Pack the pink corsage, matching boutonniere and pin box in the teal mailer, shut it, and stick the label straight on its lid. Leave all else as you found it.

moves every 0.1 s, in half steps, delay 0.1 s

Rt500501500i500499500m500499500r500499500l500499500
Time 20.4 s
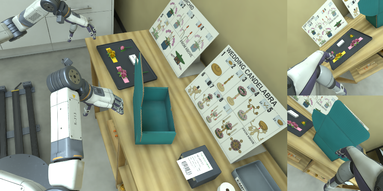C550 R482672372500600500594500535096t515488623i521606624m504606625r487607622l472604602e470646283 L446683482500600500406500465096t515512623i521394624m504394625r487393622l472396602e362687493

R506492493500496500500t500512501i500488501m500488500r500488500l500491505
R515478480502492499500t500511501i500487501l500492504
R527458462504486498500t500515501i500486501m500488500r500489500
R538440448504480498500t500513500i500488500m500488500r500489500l501490504
R547428438503474497500t500513500i500488500m500488500r500488500l500487502
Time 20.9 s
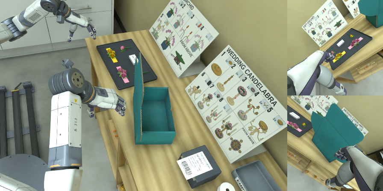C550 R487664366500600502590499544071t515504625i521589626m504592625r488592622l473593608e466645275 L446683482500600500406500465096t515512623i521394624m504394625r487393622l472396602e362687493

R551424433505472496500t500512500i500490500m500488500r500488500l500487501
R557434435505470498500t500512500i500489500m500488500r500488500l500490500
R566448438505466498500t500510500i500489500m500488500r500488500l500491499
R574474449506462495500t500508500i500494500m500495500r500493500l500495500
R580504462506460495500t500502500i500496500m500495500r500495500l500495500
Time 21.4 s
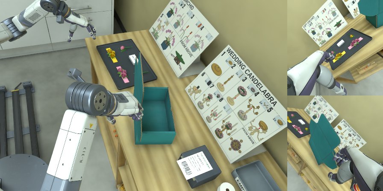C550 R501649351502600507576494565039t515520624i521573626m504574625r488575622l473576609e461645265 L446683482500600500406500465096t515512623i521394624m504394625r487393622l472396602e362687493

R582536479506460495500t500503500m500497500r500497500e497526493
R582560492506462495500t500502499i500496499
R581574499506462495500t501511498i500493499m500496499
R581580505506462495500t500501500i500500499m500499500
R573580511506462495500i500502501
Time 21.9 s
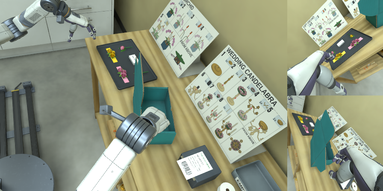C550 R524663348502599515546486588025t516528623i521566625m504569625r488571622l473573609e462654267 L446683482500600500406500465096t515512623i521394624m504394625r487393622l472396602e362688493

R564578522506460495500m500501500
R550572534506460493500m500501500
R536566545506460493500t500499500
R521560556506462495500
R511552563506464495500i500500499
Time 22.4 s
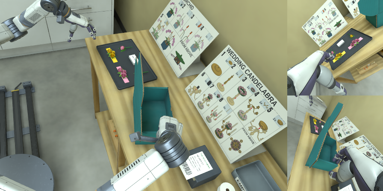C550 R536681358500598521513479597032t515524624i521570626m504570625r488571622l473573609e470663284 L446683482500600500406500465096t515512623i521394624m504394625r487393622l472396602e362688493

R505544559506468495500
R502534549505474496500
R500520530503484497500
R499508513
hold
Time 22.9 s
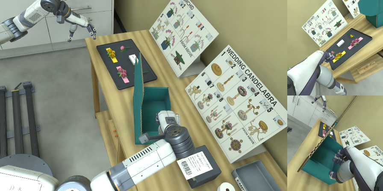C550 R537689368499597524493476597032t515524624i521570625m504570625r488571622l473573609e472665296 L446683482500600500406500465096t515512623i521394624m504394625r487393622l472396602e362688493

hold
R502502499t500501500m500499500r500498500l500499500
R503516501t500504500i500496500m500496500r500496500l500496500
R503532501
R502546499t500501500i500501500m499500500
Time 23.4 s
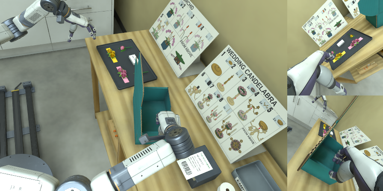C550 R537691368499597524493476597028t515526624i521568625m504568625r488568622l472571609e473666297 L446683482500600500406500465096t515512623i521394624m504394625r487393622l472396602e362688493

R502552499t500505499i500499500m500499500r500495500l500495500
R500548500t500504500i500496500m500495500r500495500
R500540500i500496500m500495500r500495500l500495500
R500522500t500502500i500496500m500495500r500494500l500495500
Rt500503500i500496500m500495500r500495500l500495500
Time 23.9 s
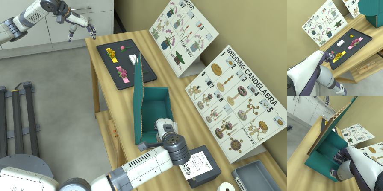C550 R537703368499597524493476597018t515531624i521565625m504563625r488562622l472564609e472671297 L446683482500600500406500465096t515512623i521394624m504394625r487393622l472396602e362688493

Rt500503500m500495500r500494500l500495500
Rt500503500i500496500m500495500r500494500l500494500
Rt500503500i500496500m500495500r500494500l500494500
Rt500499500i500496500m500495500r500500499
Ri500496500m500495500r500501499l501501500
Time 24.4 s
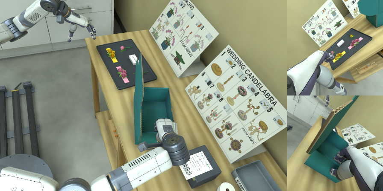C550 R537702368499597524493476597010t515532625i521558625m504555625r487555622l472556610e472672297 L446683482500600500406500465096t515512623i521394624m504394625r487393622l472396602e362688493

Ri500496500m500495500
R499502498498502501500i500496500m500499500
R493502499498508501500i500495500
R484502498500516500500t500502500i500497500m500497499l500499500
R471500498500526500500t500507499i500499499m501496499
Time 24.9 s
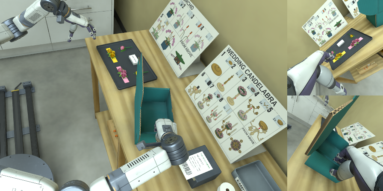C550 R536703368500597524499476597008t515531624i521553626m504554626r487556621l473558610e470673293 L446683482500600500406500465096t515512623i521394624m504394625r487393622l472396602e362688493

R462500497500534500500t501512497i500498498m501495498r500499500e475514419
R457500502500536500500t502514496i499497498l500498499e473502420
R454498505502538499500m500495497e473500429
R456498509502538499500i499495498m500494497r500499499e476496441
R457498511502540499500i500494498m500493497r500499500
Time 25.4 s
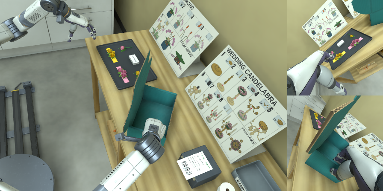C550 R525703369508597522529476593006t515533624i520554625m504553626r487555621l473556609e464674274 L446683482500600500406500465096t515512623i521394624m504394625r487393622l472396602e362688493

R456498513501540502500
R456498515501538502500m500494498
R460498518500538500500
R461498520502540499500
R463498521502540499500m501494497r500498499
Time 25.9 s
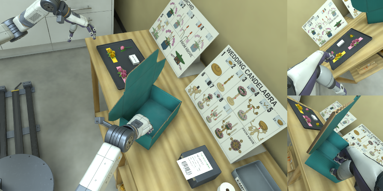C550 R514703373515597519559476577005t516533624i521554625m503553626r487555622l473556609e462673269 L446683482500600500406500465096t515512623i521394624m504394625r487393622l472396602e363688493

R465500524500540500500
R467500528500540500500
R467500530500540500500
R469498529500540500500
R473498532500540500500
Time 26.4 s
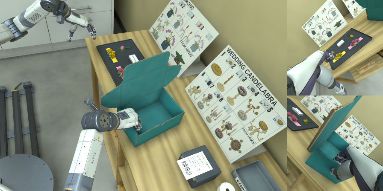C550 R506703379520597512582476552005t516533624i521554625m504552626r487554621l473556609e465678279 L446683482500600500406500465096t515512623i521394624m504394625r487393622l472396602e363688493

R475498533500538500500e521508567
R476500535500538500500e519508577
R479500536500540500500e517506582
R480500538500540500500
R484498538500538500500
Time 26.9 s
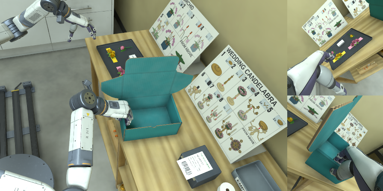C550 R500703388523597505595476521005t516533624i521554625m504552626r487554621l473556609e470680298 L446683482500600500406500465096t515512623i521394624m504394625r487393622l472396602e362687493

R485500540500538500500
R489500538500538500500t500512496l500501500
R491500539500538500500
R495500537500536500500e495490583
R496502535499534498500e501462572
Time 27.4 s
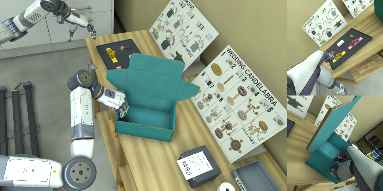C550 R497703398524597497596476488005t516533624i521554625m504552626r487553621l473557609e469681321 L446683482500600500406500465096t515512623i521394624m504394625r487393622l472396602e362688493

R495500528499528498500e506446552
R498498521500520500500t500509498i500496499m500496498r501500500e506440539
R500498509500510500500t500503499i500499499m500499499r501500500e506456517
Rt500499500i500501500m500501500r500501500l500501500e504472505
Rt500497500i500503500m500503500r499503500l500504500
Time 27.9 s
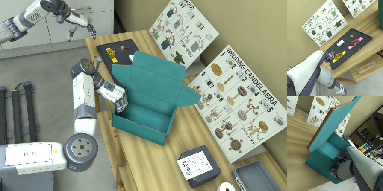C550 R497703402524597493593475473007t516532624i521555625m504553626r488554621l473557609e471669329 L446683482500600500406500465096t515512623i521394624m504394625r487393622l472396602e362688493

Rt500495500i500505500m500505500r499505500l500506500
Rt500484500i500516500m500519499r500516500l500513501
Rt500474500i500528500m500531500r500529501l498523502
Rt500474500i500527501r501527501l497528500
Rt500485500i500522500m501516500l500519498
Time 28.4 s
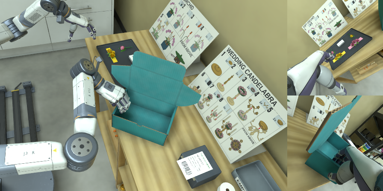C550 R497703402524597493593475473049t515512625i521576626m503577626r487576622l472576611e471669329 L446683482500600500406500465096t515512623i521394624m504394625r487393622l472396602e362688493

Rm501510499r500511499l502509498
Rl502505498
hold
Rr500502500
hold
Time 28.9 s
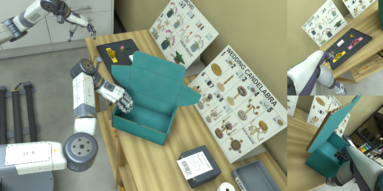C550 R497703402524597493593475473074t515502625i521591626m504591626r487591621l473590609e471669329 L446683482500600500406500465096t515512623i521394624m504394625r487393622l472396602e362688493

R500498500l499503499e503484501
R500492500e504472500
R501482502e503470503
R501472502e503462503
R500462500e503452503
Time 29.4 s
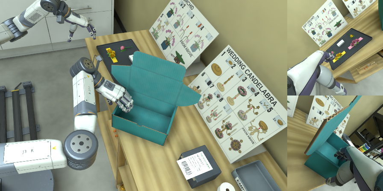C550 R497700402524597493593475473074t515502625i521591626m504591626r487592622l473592608e472662329 L446683482500600500406500465096t515512623i521394624m504394625r487393622l472396602e362688493

R500452500e504442498
R500450500e500442500 Le500498500
R500454500e499444498
R500464500e497448499
R500480500
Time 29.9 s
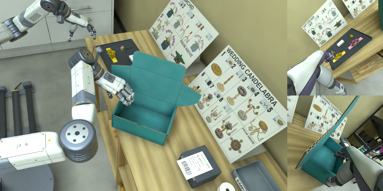C550 R497688402524597493593475473074t515502625i521591626m504591626r487592622l473592608e472648329 L446683482500600500406500465096t515512623i521394624m504394625r487393622l472396602e362688493

hold
R500500500
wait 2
B500504494
B500510482
B500517469
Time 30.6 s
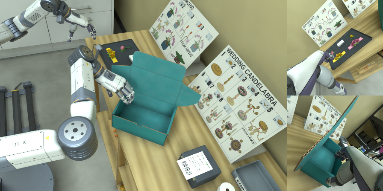C550 R497687401524597493593476473074t515502625i521591626m504591626r487592622l473592608e471647329 L446683482500600500406500465096t515512623i521394624m504394625r487393622l472396602e363688493

B499523457
B498530447
B497535437
B495538430
B493540425
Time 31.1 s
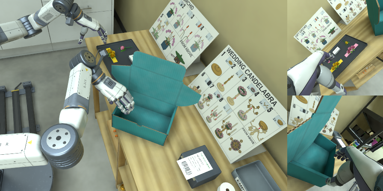C550 R498687389522597490587476458074t515502625i521591626m504591626r487592622l473592608e461647322 L461683477500600500402500481096t515512623i521394624m504394625r487393622l472396602e381688502

B491540422
B488539421
B486536423
B486534425
B486529432
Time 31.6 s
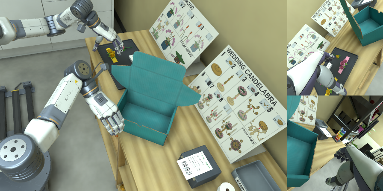C550 R488687364518597483570476433074t515502625i521591626m504591626r487592622l473592608e430647311 L480683459500600500401500512096t515512623i521394624m504394625r487393622l472396602e414688507

B486524440
B487520449
B490515459
B493510472
B496505485
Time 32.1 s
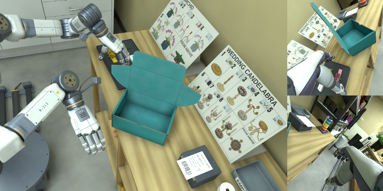C550 R477687349515597480557475422074t515502625i521591626m504591626r487592622l473592608e412647307 L486683444500600500405500530096t515512623i521394624m504394625r487393622l472396602e427688504

hold
hold
hold
hold
hold
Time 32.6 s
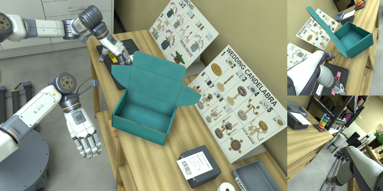C550 R475687347514597480555476420074t515502625i521591626m504591626r487592622l473592608e409647307 L487683442500600500405500533096t515512623i521394624m504394625r487393622l472396602e429688503

hold
R508500507500492500500e497484499 L504508509500508500500t500490501i500510501m500511500r500511500l500508504
R515502515503482501500e498476501 L509518520500518500500t500496501i500502501m500501500r500506500l500504502
R524500524503472503500e497482499 L514530531500526500500i500504501m500503500r500503500l500502501
R528502529503466503500e496490495 L514534537500532500500t500499500i500501500m500500499r500504500l500502501
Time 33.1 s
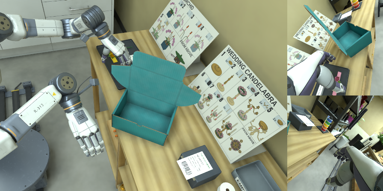C550 R477687349515597482562477425074t515502625i521591626m504591626r487592622l473592608e409644307 L488685444500600500409500540093t515506624i521399625m504399625r488400622l472401605e427688505

R531502530503464501500 L515536539500534500500t500493501i500505501m500504500
R533502529504464500500 L518536540500534500500t500495500i500498499m500504500r500504500l500499500
R530502528505464502500 L517536538500534500500t500497500i500496498m500505500r500501500l501500500
R530502528505464502500 L517538538500536500500i500495498l500501500
R531502530505464502500 L517538538499536498500i500495498m500502500l500502501
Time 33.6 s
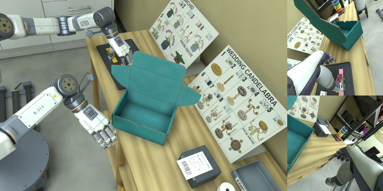C550 R486688358517598491585481450074t515502625i521591626m504591626r487592622l473592608e408644306 L492695455500600500427500569082t515502625i521405627m504404625r488404622l472402605e419690512

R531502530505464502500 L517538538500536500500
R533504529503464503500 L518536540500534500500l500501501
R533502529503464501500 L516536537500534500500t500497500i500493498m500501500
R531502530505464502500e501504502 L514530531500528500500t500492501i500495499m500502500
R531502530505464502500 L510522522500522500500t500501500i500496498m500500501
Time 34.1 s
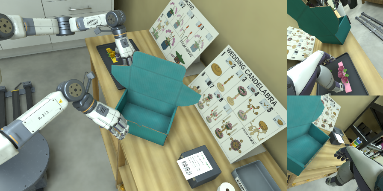C550 R494689366516599500597484480074t515502625i521591626m504591626r487592622l473592608e409647306 L497705465500600500451500587080t515499625i521402627m504405625r488404622l472404606e418691512

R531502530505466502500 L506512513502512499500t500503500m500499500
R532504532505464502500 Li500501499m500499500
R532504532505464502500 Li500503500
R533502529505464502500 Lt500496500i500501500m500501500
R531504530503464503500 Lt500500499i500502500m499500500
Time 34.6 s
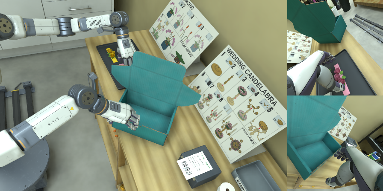C550 R502689374513599508599486507074t515502625i521591626m504591626r487592622l473592608e410650310 L497706467500600500455500590083t515502625i521403626m504405625r488404622l472404606e419691511

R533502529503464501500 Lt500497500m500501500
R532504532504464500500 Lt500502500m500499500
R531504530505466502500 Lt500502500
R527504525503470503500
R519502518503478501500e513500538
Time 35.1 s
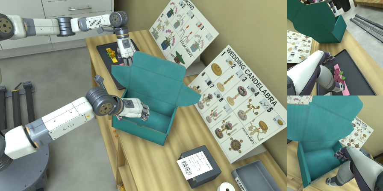C550 R510690382506599516591488539074t515502625i521591626m504591626r487592622l473592608e415655323 L497706467500600500455500589082t515501624i521404625m504404625r488404622l472404606e419691511

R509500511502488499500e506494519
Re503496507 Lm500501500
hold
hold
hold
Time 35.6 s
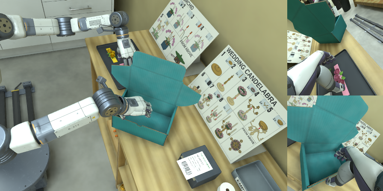C550 R511690384506598517589487544074t515502625i521591626m504591626r487592622l473592608e416655325 L497706467500600500455500589082t515502624i521404625m504405625r488404622l472404606e419690511

hold
L509498511
L519498522
L523500527
L521502523500498500500
L513500514
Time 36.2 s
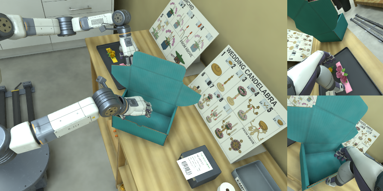C550 R511690384506598517589487544074t515502625i521591626m504591626r487592622l473592608e416655325 L501706471500600500455500589082t515502624i521404625m504405625r488404622l472404606e421689510

hold
L500498500
hold
R500504500 L500502500
R498520496 L495512498
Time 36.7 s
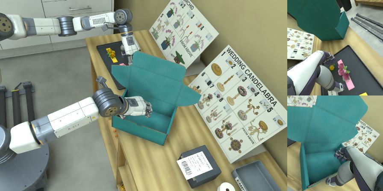C550 R511690384506598517589487544074t515502625i521591626m504591626r487592622l473592608e416655325 L502706472500600500454500589082t515502624i521404625m504405625r488404622l472404606e421689510

R497540493 L491522495
R497560493 L491532495
R499566498 L495534498t500495500i500505500m500505500r500505500l500504502
R501548502500510500500e498514496 L497534499
R501524502501520502500 L500528500t500495500m500505500r500505500
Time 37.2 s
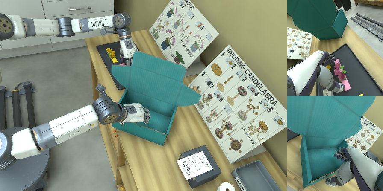C550 R511702383506598517589487543074t515502625i521591626m504591626r487592622l473592608e415661323 L501713471500600500454500589078t515500624i520407625m504407625r488406622l472406607e418692511

R499508503502524504500 L498516501t500495500i501504500m500505500r500505500l500504501
R497502503502524504500 Lt500495500i501505500m500505500r500505500l501507501
R492500506501528502500 Lt500495500m500505500r500505500l500507501
R485502507500530500500 Lt500495500i500505500m500505500r500505500l500506500
R482500508500532500500l498501500 Lt499500500i499500500m500505500r500505500l500505500
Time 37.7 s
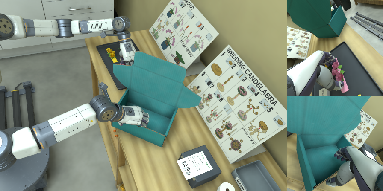C550 R510704384507598516596489525075t514502625i521591626m504591626r487592622l474593608e415659323 L500716471500600500454500589065t515493624i521413625m504414625r488413622l473414609e417693511

R481500511500532500500 Lt500501500m500505500r500505500l500505500
R483500512500530500500 Lm500501500r500505500l500505500
R484500514501530502500e505484511 Lt501494500i500503500r500503500l500499500
R484500514501530502500 Lt501488500i500505500l500498500
R485498515500532500500e507498521 Lt500486500i500507500m500502500
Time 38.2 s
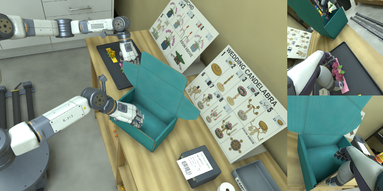C550 R506704386511598514599489498074t514502625i521591626m504591626r487592622l472594608e415655322 L500715471500600500454500589063t515494624i520413625m504418625r488420622l472421609e417693511

R487500515500532500500e506512524 L500502500m500503499e498502501
R487500515500530500500e508510527 Li500508500m500505499r500501500l500501500
R488500516500530500500l500499500
R488500516500530500500
R489500516500526500500 Lt501488499
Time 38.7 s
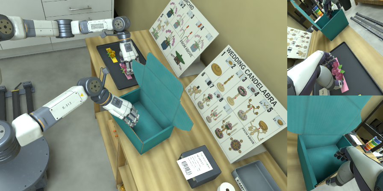C550 R502704390515598510594489469074t515502625i521591626m504591626r487592622l472593608e417656330 L500715471500600500454500589060t515491625i521414625m504418625r488421622l472419609e418693511

R492502512501522502500l500499501
R497502508500514500500
hold
Rl500498501
Rl500499500
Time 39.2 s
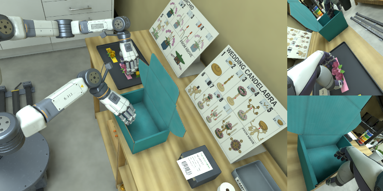C550 R501704392516598508589489457075t515502625i521591626m504591626r487592622l473593608e418656334 L500715471500600500454500589060t515490624i521414625m504418625r488421622l472419609e418693511

hold
Rt501501499
hold
R500502500
hold
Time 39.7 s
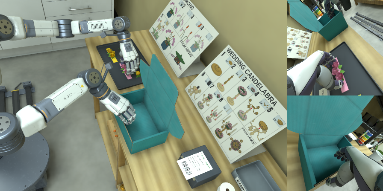C550 R501704392516598508590489457075t515502624i521591626m504591626r487592622l474590609e418656334 L500715471500600500454500589060t515490624i521414625m504418625r488421622l472419609e418693511

Rl498502499
Rt500501501l498503499
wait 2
R499492498498494501500l498504499e499488492 L502484499e502484499
R498480496496486500500l498505498e499482483 L501466497
R499448492497488497500l499504499e496468482 L497454488e504482500
R496424486l500501500e495460480 L491454475
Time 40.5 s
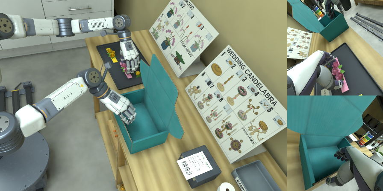C550 R501702392515599507591488461074t515503625i521591626m504591626r487592622l472593608e417654333 L501712471500600500454500589059t515490624i521414625m504418625r488421622l472419609e418691511

R493422459500496496500t500499500l501499501e490462454 L488452453500502500500
R487444427499492492500e478470416 L482454429
R482462405498490490500 L476454408500504500500
R483470407499492492500 L475454400500504500500
R486480430498494495500 L476454401498504501500
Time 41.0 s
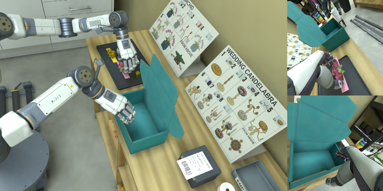C550 R498686376521597507593482468074t515502625i521591626m504591626r487592622l473592608e412646313 L496699454501600501456500590059t515490624i521414625m504418625r488421622l472419609e424690506

R490486452498494495500 L476458401498504501500
R484484463497492493500 L482462401
R474476461497488488500e468490444 L489466397500504500500
R461464452495482480500e451486424 L503474394
R450456441493478475500e432488408 L517482392
